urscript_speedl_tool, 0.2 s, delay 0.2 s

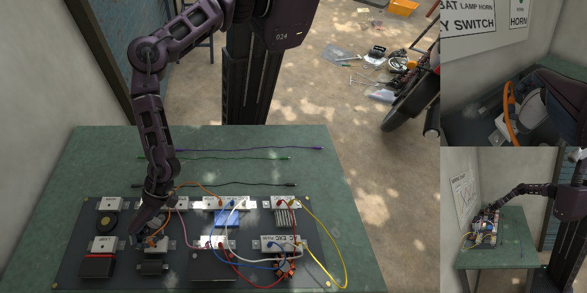R -174 579 93, 25 80 -55, -90 -2 -43, 3, tips 15 27 90, 16 46 93, 6 39 52, -8 36 46, -19 35 42. Base. Camera 636, 0 83 56, 100 0 0

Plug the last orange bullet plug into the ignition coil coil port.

speedl(in_tool([-0.019, 0.000, 0.022, 0.00, 0.00, 0.00]), a=5)
rq_move(255)
set_thumb([0.000, 0.000, 0.000])
set_index([0.000, 0.000, 0.000])
set_middle([0.000, 0.000, 0.000])
set_ring([0.000, 0.000, 0.000])
set_little([0.000, 0.000, 0.000])
set_base([0.000, 0.000, 0.00])
